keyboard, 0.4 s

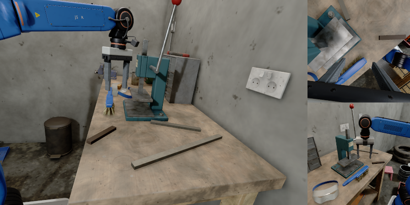R -148 178 696, 1 100 -1, -60 0 -80, 86. Camera 321, 4 32 95, 99 -13 0

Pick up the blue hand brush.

> a32 f18 w70 i1 e19 x13
